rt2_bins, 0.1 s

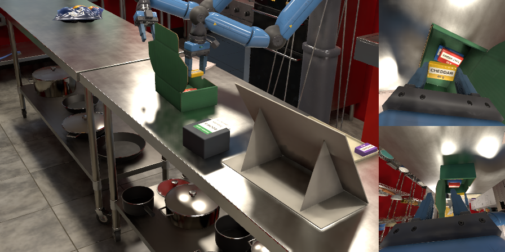R 634 -273 1166, 18 70 -69, -98 9 -17, 43. L 580 15 1094, 7 0 -100, 99 14 7, 63. Base. Camera 1586 1641 1801, -46 -77 -44, -86 52 0

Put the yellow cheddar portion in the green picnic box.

0 128 128 128 128 128 128 138 131 108 127 129 132 117 106 128 128 128
